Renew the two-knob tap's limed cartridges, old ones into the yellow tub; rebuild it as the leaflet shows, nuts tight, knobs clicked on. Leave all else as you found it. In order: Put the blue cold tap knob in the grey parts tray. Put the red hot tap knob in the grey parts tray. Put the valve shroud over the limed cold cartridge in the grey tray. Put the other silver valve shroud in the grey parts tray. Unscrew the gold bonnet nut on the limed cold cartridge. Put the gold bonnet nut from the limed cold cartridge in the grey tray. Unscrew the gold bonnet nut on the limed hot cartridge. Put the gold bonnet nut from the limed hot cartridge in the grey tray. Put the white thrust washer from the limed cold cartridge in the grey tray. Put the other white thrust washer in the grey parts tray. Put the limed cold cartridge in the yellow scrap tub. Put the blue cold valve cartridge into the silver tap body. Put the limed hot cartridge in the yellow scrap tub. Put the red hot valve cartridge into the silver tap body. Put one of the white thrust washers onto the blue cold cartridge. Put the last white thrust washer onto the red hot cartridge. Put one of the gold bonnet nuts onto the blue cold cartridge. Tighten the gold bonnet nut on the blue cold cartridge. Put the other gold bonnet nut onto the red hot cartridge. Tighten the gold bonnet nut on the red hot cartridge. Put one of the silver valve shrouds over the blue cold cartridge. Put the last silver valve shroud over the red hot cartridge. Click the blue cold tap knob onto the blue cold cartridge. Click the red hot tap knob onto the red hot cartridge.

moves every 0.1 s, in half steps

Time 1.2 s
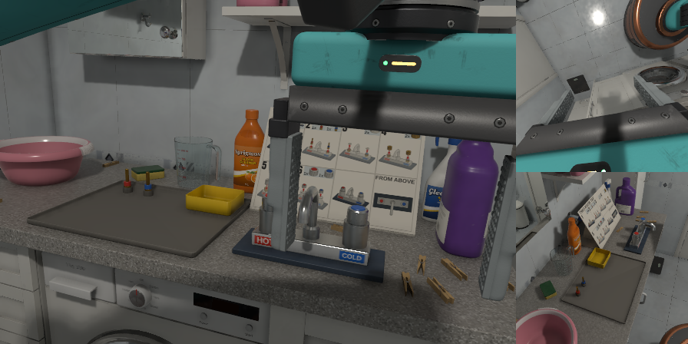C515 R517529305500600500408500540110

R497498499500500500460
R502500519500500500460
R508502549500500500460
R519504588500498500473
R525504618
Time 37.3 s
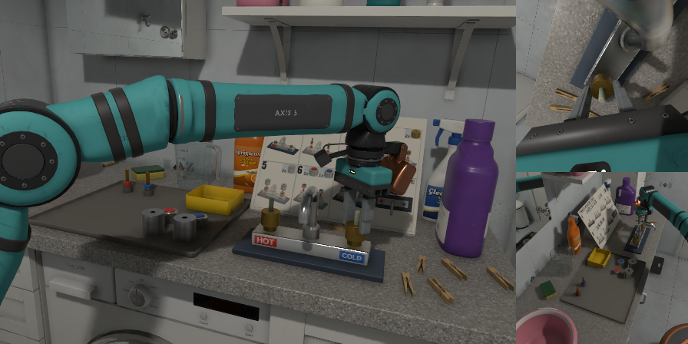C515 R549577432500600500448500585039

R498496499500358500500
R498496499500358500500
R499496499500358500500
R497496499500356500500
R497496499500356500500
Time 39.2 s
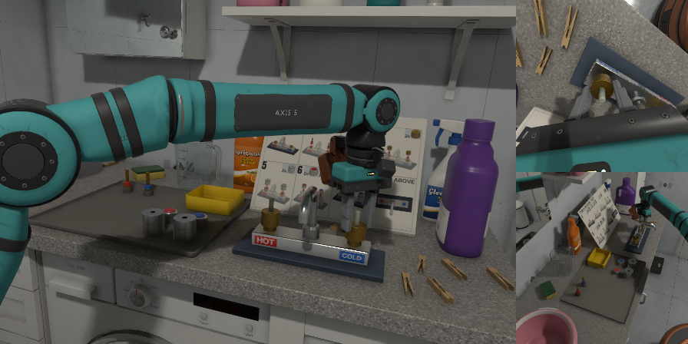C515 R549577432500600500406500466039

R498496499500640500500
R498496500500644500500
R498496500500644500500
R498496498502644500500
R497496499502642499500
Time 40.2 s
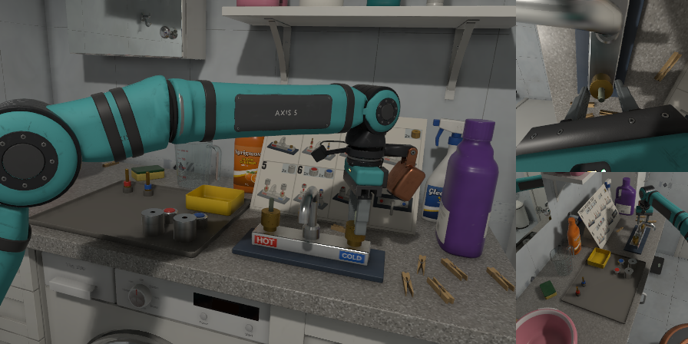C515 R549577432500600500510500600047

R496496498500642500500
R496496499500642500500
R497496499500642500500
R497498499500644500500
R499496499500644500500
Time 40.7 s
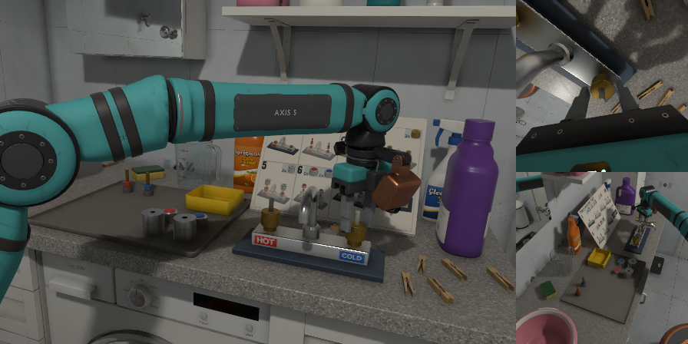C515 R549577432500600500589500545047

R498498499500642500500
R498496499500634500500
R498498500500598500500
hold
hold
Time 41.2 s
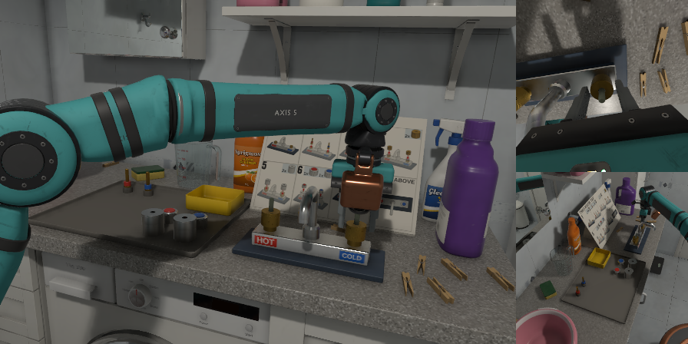C515 R549577432500600500597500474047

hold
hold
hold
R496496499500456500482
R496496499500410500500
R498496499500374500500
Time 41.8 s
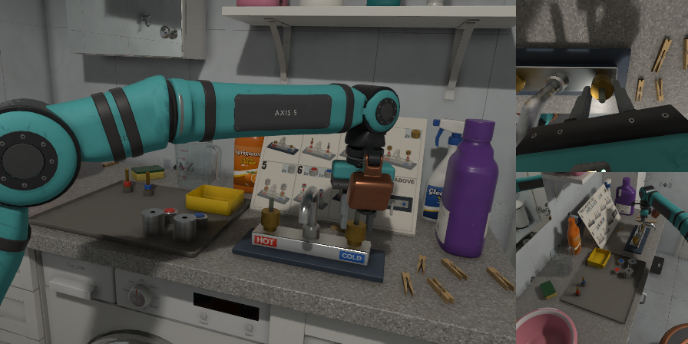C515 R549577432500600500600500491039

R498496498500360500500
R498496498500358500500
R498496499500358500500
R498496499500358500500
R498496499500358500500
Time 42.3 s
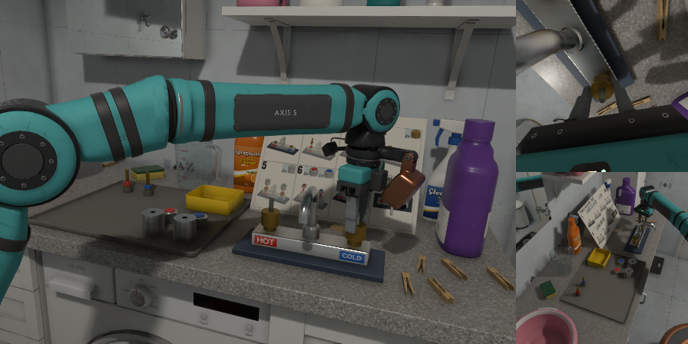C515 R548577432500600500554500584039

R499496498500356500500
R499496498500356500500
R499496498499358498500
R498496500500358498500
R498496500500358498500
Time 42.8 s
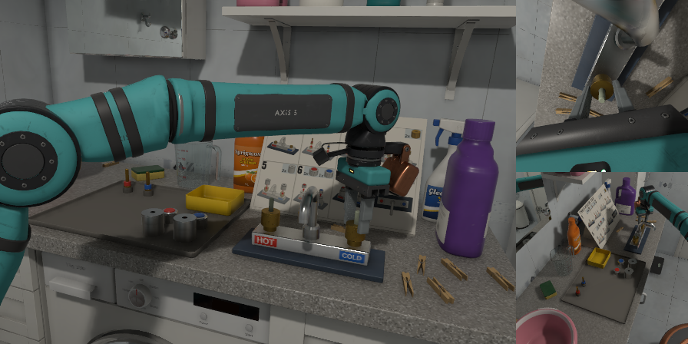C515 R548576432500600500457500590039

R498496499501356498500
R500496500501358498500
R500496500501358499500
R498496501500358500500
R498496501500356500500
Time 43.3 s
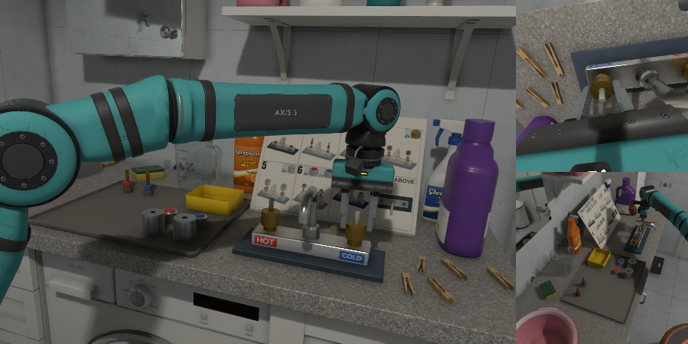C515 R549576432500600500401500512039

R498496500500356500500
R498496500500364500500
R498496500500402500500
hold
R497496501
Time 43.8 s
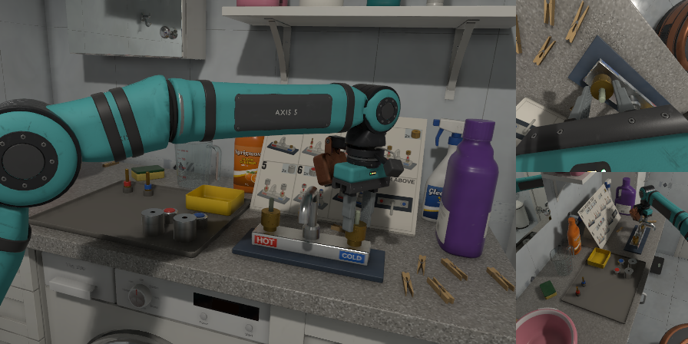C515 R549576432500600500418500443039

hold
hold
hold
R497496500500544500510
R497496500500588500508
R497496501500626500500
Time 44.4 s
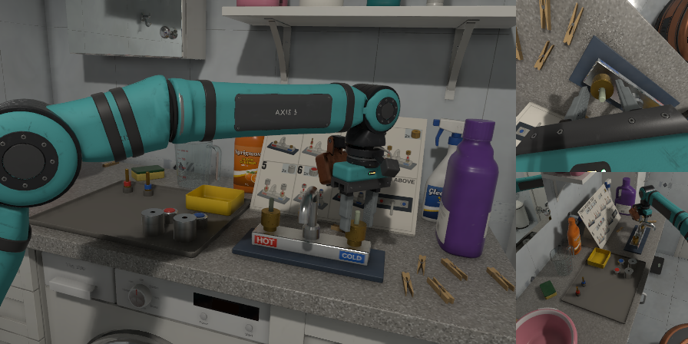C515 R549576432500600500409500458049

R496496498501640498500
R497496497500642498500
R496496498502644498500
R498496498502642500500
R497498499502642499500
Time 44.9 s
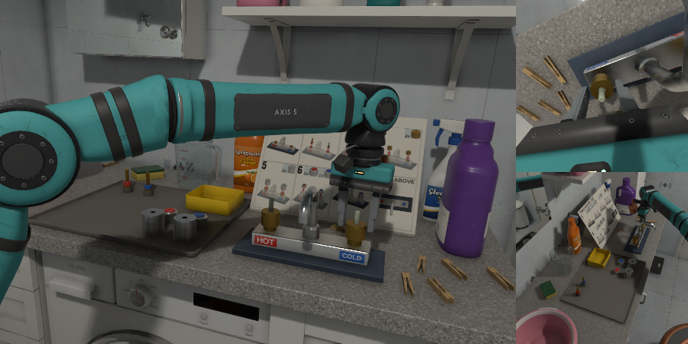C515 R549576432500600500415500553047

R497496499500642500500
R497498500500642500500
R497496500500644500500
R498498499500644500500
R498496500500642500500
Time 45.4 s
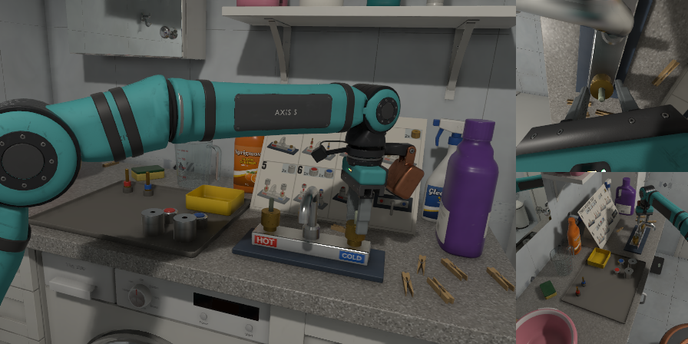C515 R549576432500600500500500600047

R498496498500642500500
R498496498500642500500
R497496499500642500500
R497496499500642500500
R497498500500642500500
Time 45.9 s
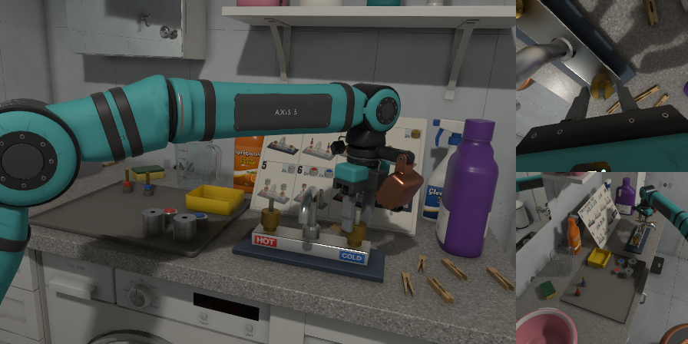C515 R549576432500600500579500562047

R496498500500642500500
R496498499500636500500
R496496499500598500500
R498496498500554500500
hold
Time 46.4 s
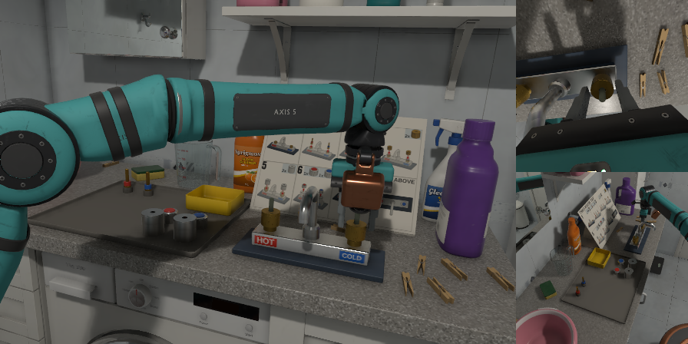C515 R549576432501600500597499475047

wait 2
R498496499500500500500
hold
R498496499500476500483
R498496499500434500500
R498496500500392500500
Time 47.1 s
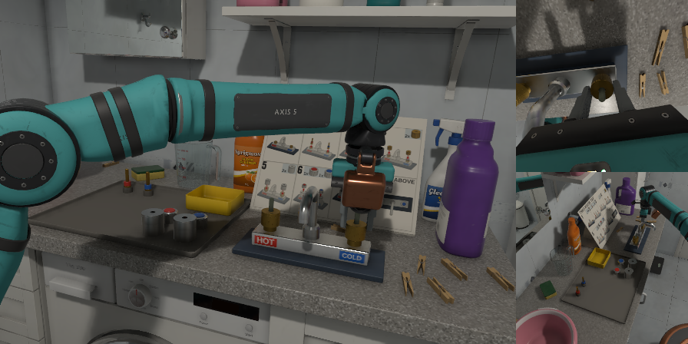C515 R549576432500600500598500479039

R498496500500368500500
R498496500500360500500
R498496500500358500500
R498496499500356500500
R498496499500356500500
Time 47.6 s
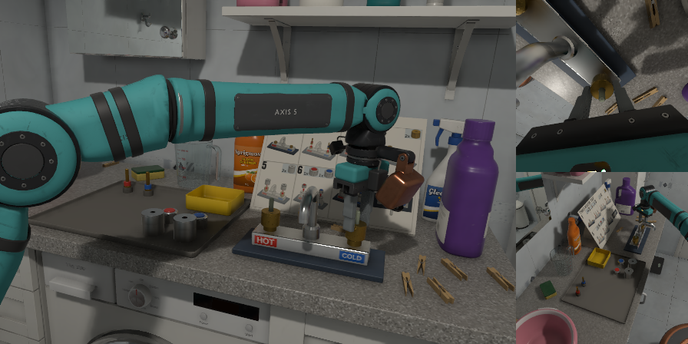C515 R549576432500600500569500572038

R497496500500358500500
R497496499500358500500
R497496499499358498500
R498496498500356498500
R498496500500358498500
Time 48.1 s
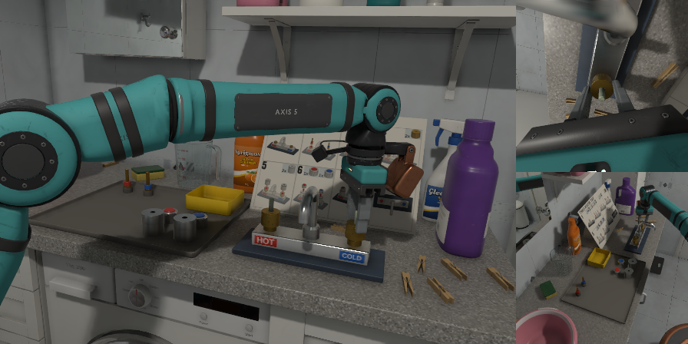C515 R549576432500600500476500597038

R498496500500358500500
R498496499500358500500
R498496499500356500500
R497496500500356500500
R497496499500358500500
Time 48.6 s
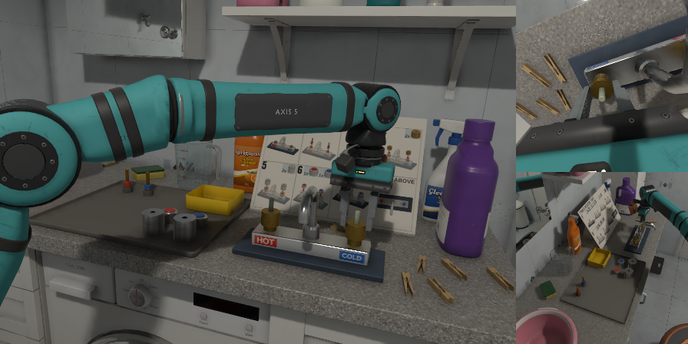C515 R549576432500600500405500531038

R497496499499358498500
R498496500500358498500
R498496500500380500500
R498496499500424500500
hold
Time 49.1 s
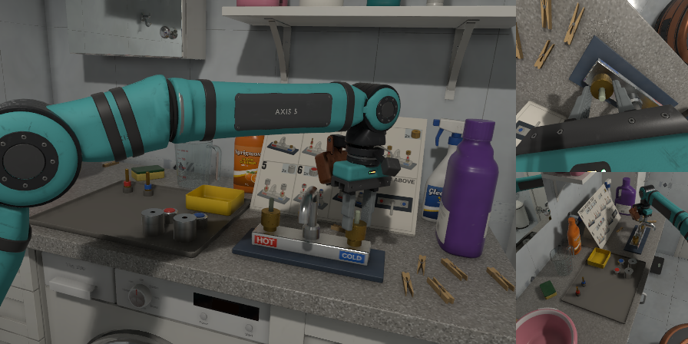C515 R549576432500600500416500446038

hold
hold
hold
R497498500501544498510
R497498500501588498508
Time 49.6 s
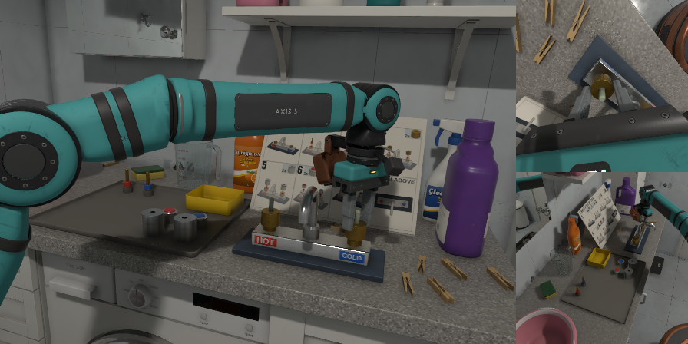C515 R549576432500600500416500445049

R498496499501626498500
R496496498502640501500
R497496497502642500500
R496498498500642500500
R498496498500642500500
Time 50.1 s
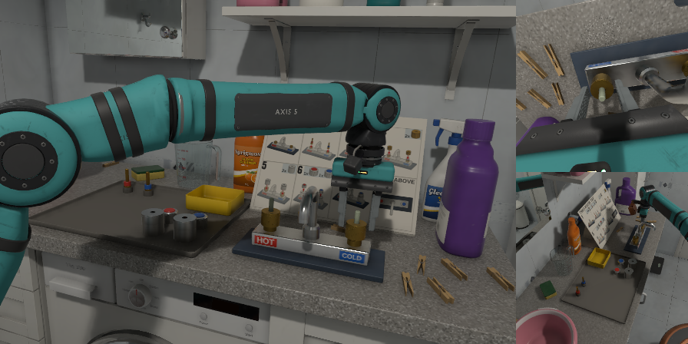C515 R549576432500600500406500535047

R497496499500642500500
R497496499500644500500
R497496500500644500500
R497496500500642500500
R498498499500642500500
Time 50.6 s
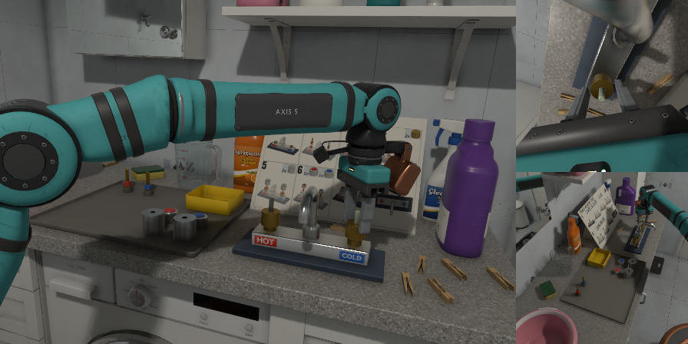C515 R549576432500600500470500595047

R498498500500642500500
R498498498500642500500
R496496499500642500500
R497496499500642500500
R497496499500642500500
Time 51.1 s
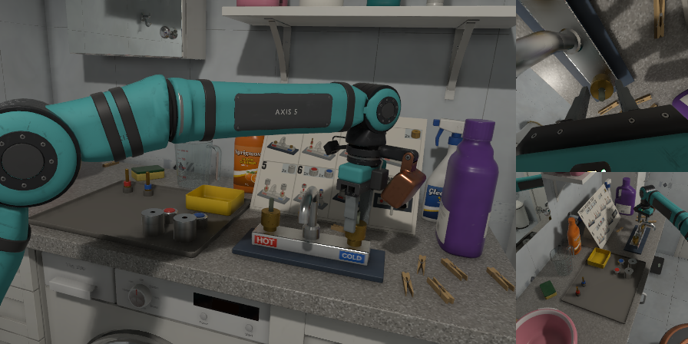C515 R549576432500600501572499570047

R497496500500644500500
R497498498499644502500
R496496499499636502500
R498498498500598500500
R498496500500554500500
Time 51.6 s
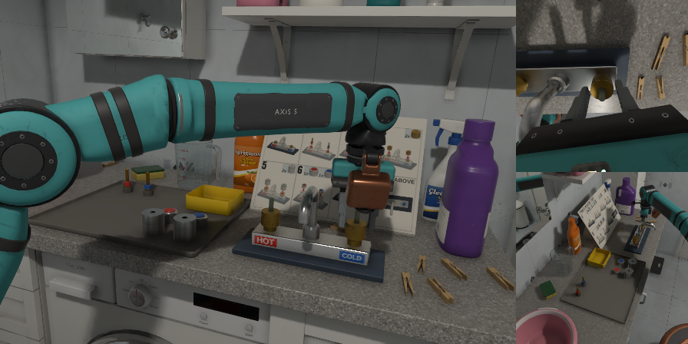C515 R549576432500600500599500488047

hold
hold
R498498499
hold
R498498499500476500483
R498496499500432500500
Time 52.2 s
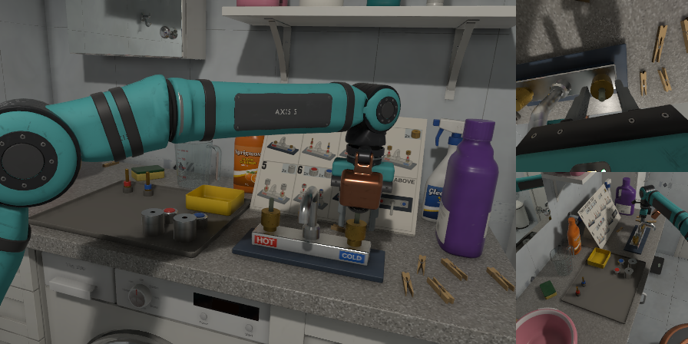C515 R549576432500600500597500475045

R498496499500392500500
R498496498500368500500
R498496498500360498500
R498496500500358498500
R498496499501356498500
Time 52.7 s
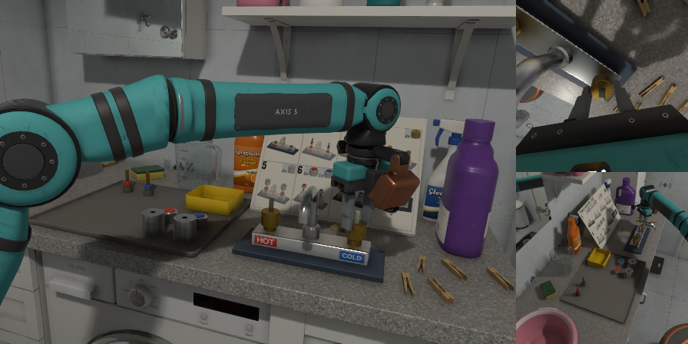C515 R549576432500600500582500557039

R498496499501356498500
R499496499499356499500
R497496499499358498500
R497496499499358498500
R498496500500358500500
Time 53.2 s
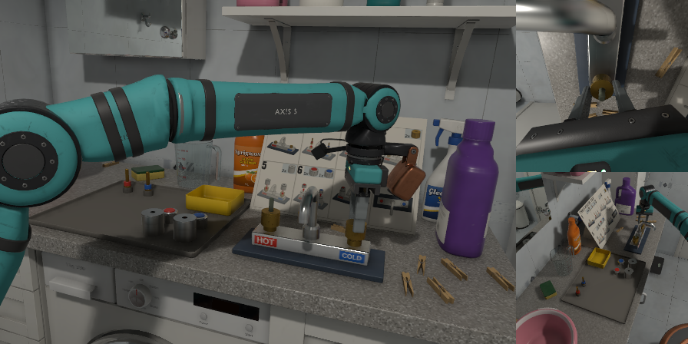C515 R549576432500600500496500600039

R498496500500358500500
R498496500500358500500
R498496499501356498500
R498496499501356498500
R497496500500356500500
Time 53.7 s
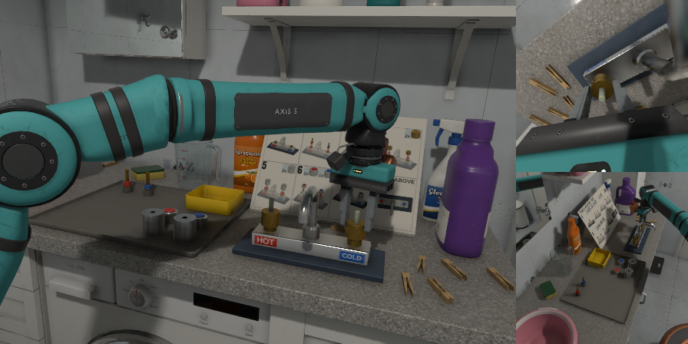C515 R549576432500600500413500550039

R497496499500358500500
R498496501500358500500
R498496500500358500500
R498496500500382500500
R498496499500424500500
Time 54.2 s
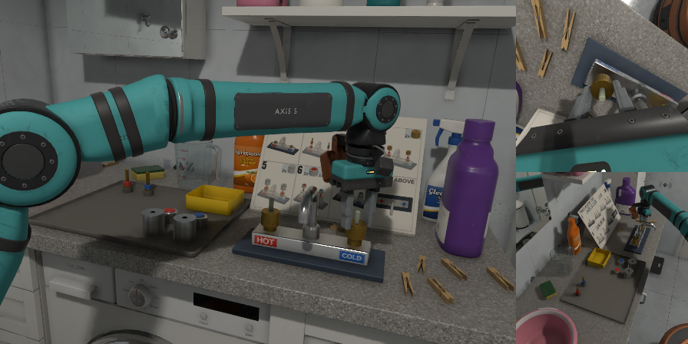C515 R549576432500600500411500455039

hold
hold
hold
hold
R497496500500544500510
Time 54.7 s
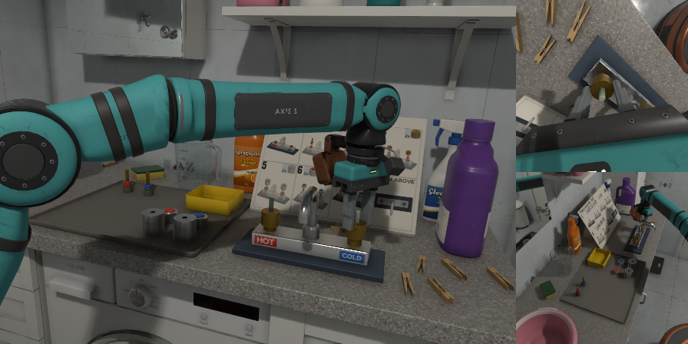C515 R549576432500600500418500442039

R497496500500590500508
R497496501500628500500
R496496498500640500500
R497496497500642498500
R496496498500642498500
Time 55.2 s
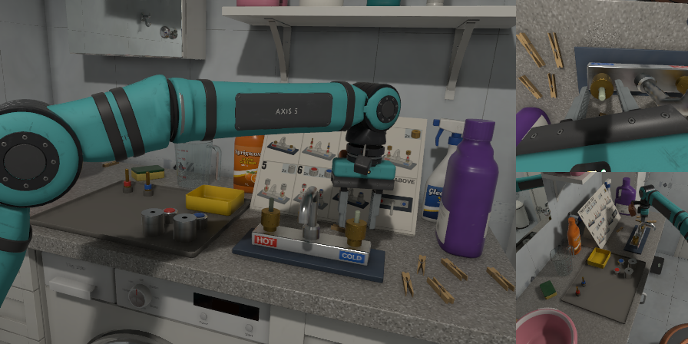C515 R549576432500600500401500516047

R498496498500642500500
R497498499502642499500
R497498499502642499500
R497496500500642500500
R496496499500642500500
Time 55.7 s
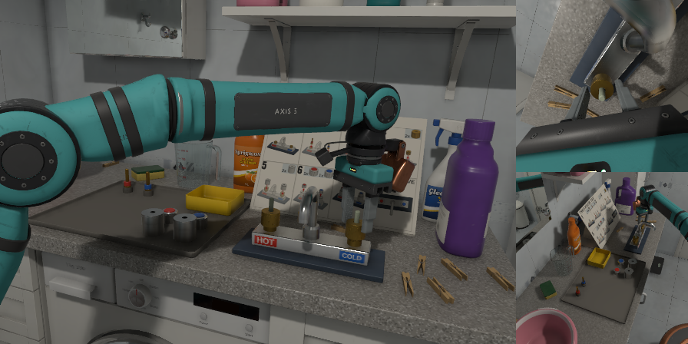C515 R548575432500600500460500592047

R498498499500642500500
R498498500500644500500
R498496498500644500500
R498496498500642500500
R497496499500642500500
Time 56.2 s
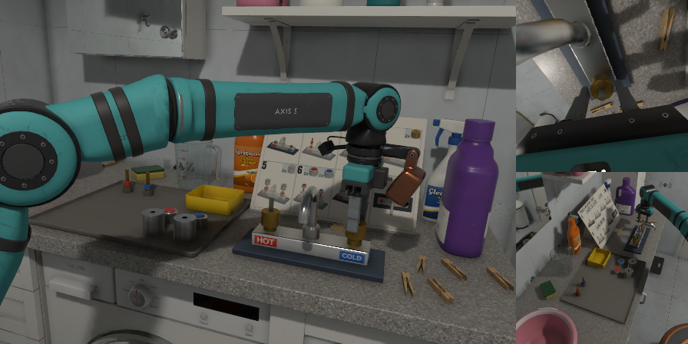C515 R549576432500600501557500582047

R497496499500642500500
R497496500500642500500
R498498499500642500500
R496498499499636502500
R496498499500598502500
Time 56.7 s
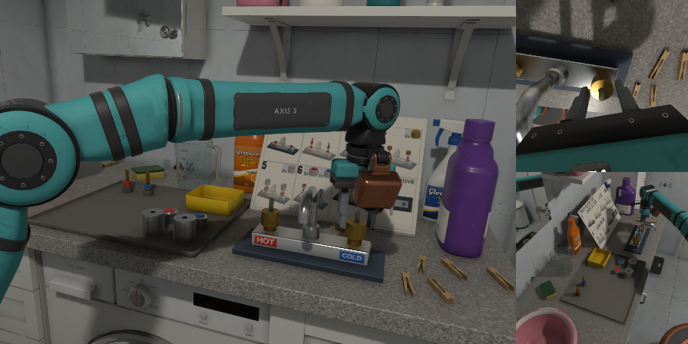C515 R549576432501600500600499497047

R498496498500554500500
R498496498
R498496499
R498496499500500500500
hold
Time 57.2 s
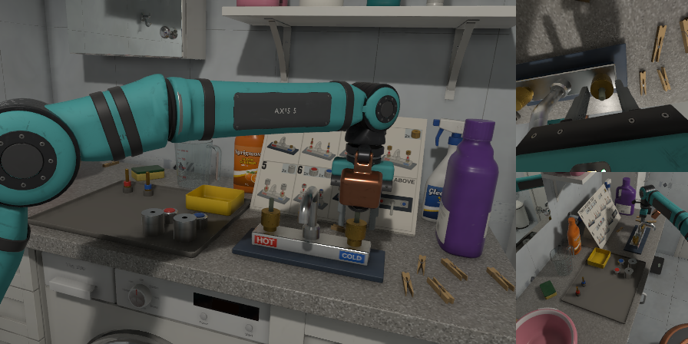C515 R549576432500600500596500473047

R498496499500476500482
R498496499500434500500
R498496499500392500500
R498496498500368500500
R498496500500360500500
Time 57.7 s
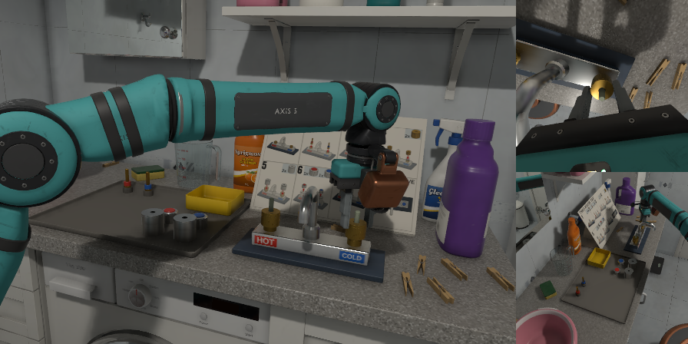C515 R549576432500600500595500530039

R498496500500358500500
R498496499500358500500
R498496499500356500500
R497496500500356500500
R497496499500356500500
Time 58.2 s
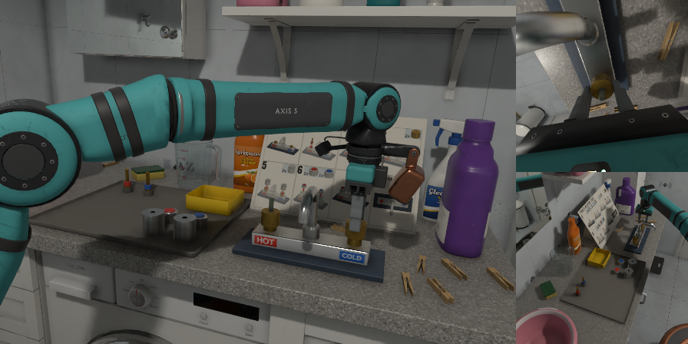C515 R549575432500600500526500597039

R497496499499358498500
R498496498500358498500
R498496500500358498500
R498496500500358500500
R498496499500358500500
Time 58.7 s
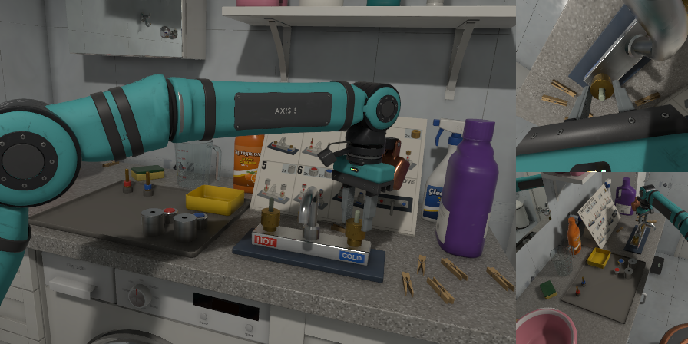C515 R549575432500600500432500574039

R498496499500358500500
R497496500500356500500
R497494499500356500500
R497492499500356500500
R498490500500358500500
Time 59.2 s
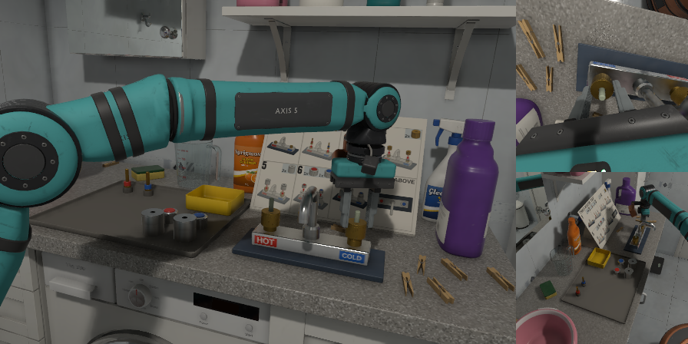C515 R549575432500600500400500491039

R498490500500382498500
R498492499500424500500
R496494498
R497496498500490500500
hold
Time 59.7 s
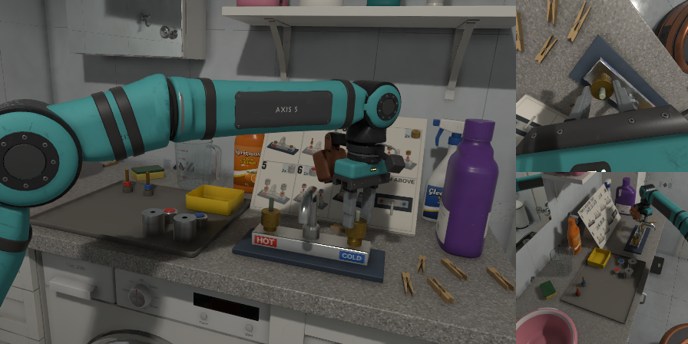C515 R549575432500600500419500442039

hold
R498474499
R498450499
R498420499
R496400499500502500500
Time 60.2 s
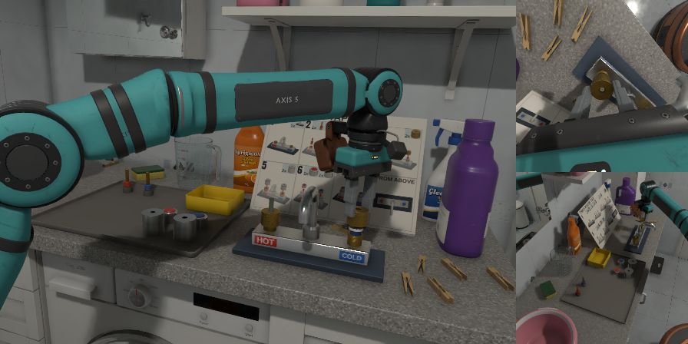C515 R549569432500600500419500442039

R489374502500510500500
R475358504500520500500
R437368514500528500500
R398398525500532500500
R361446534500534500500
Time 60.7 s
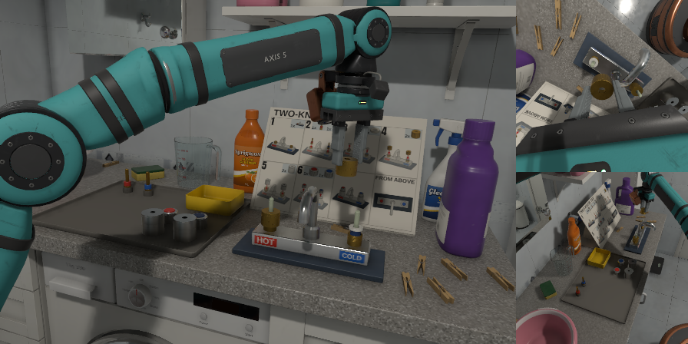C515 R539543435500600500410500455039

R343486537500534500500
R336516540500534500500
R334528540502532501500
R335532541502532501500
R333534541502532501500
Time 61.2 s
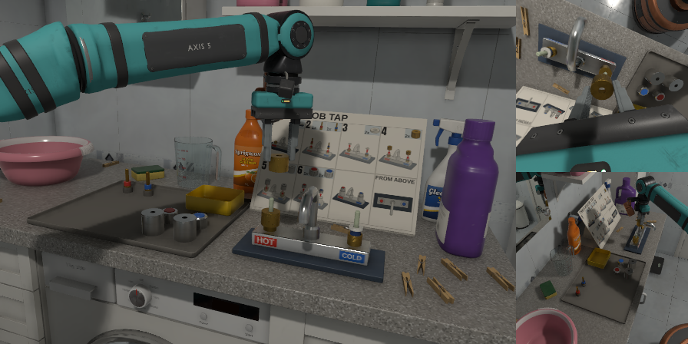C515 R506547443501600500403501478039

R332534542502534500500
R332534541502534500500
R334534541502534502500
R335534541500532502500
R333534543500532502500
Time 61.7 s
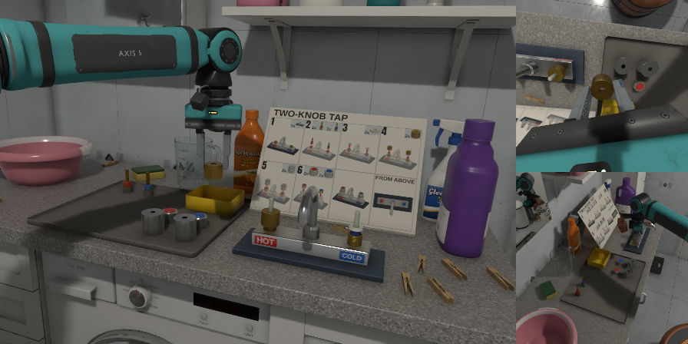C515 R473555452500600500400500501039

R334534542500532500500
R333534542502534500500
R335534541502534500500
R336540541502534502500
R343548540502532502500
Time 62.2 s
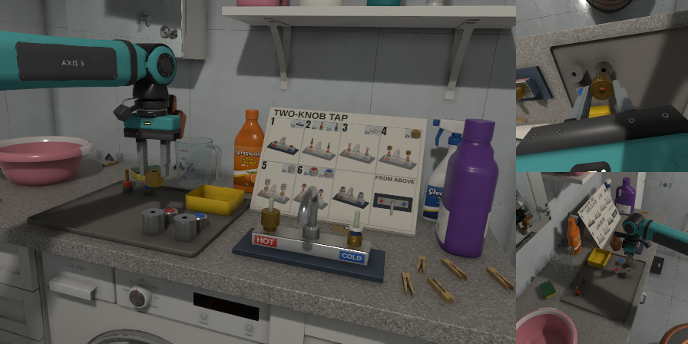C515 R443562460501600500403501522039

R364568535500522502500
R394586528501512502500
R434592517
R467586509
R490576501
